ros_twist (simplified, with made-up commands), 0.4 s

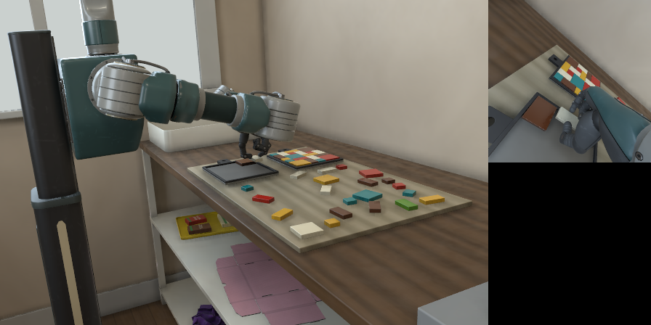R 489 160 44, 0 1 -100, 100 1 0, 11, tips 18 29 107, 17 64 108, 6 45 63, -10 43 56, -22 42 51. Base. Camera -97 -1101 400, 38 89 -25, 91 -41 -7

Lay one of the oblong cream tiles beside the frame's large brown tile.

twist: {linear: {x: 0.000, y: 0.000, z: -0.039}, angular: {x: 0.07, y: 0.00, z: 0.02}}
gripper: {position: 0.000}
thumb: {thumb_x: 0.000, thumb_y: 0.000, thumb_z: 0.000}
index: {index_x: 0.000, index_y: 0.000, index_z: 0.000}
middle: {middle_x: 0.000, middle_y: 0.000, middle_z: 0.000}
ring: {ring_x: 0.000, ring_y: 0.000, ring_z: 0.000}
little: {little_x: 0.000, little_y: 0.000, little_z: 0.000}
cmd_vel: {linear: {x: 0.000, y: 0.000}, angular: {z: 0.000}}
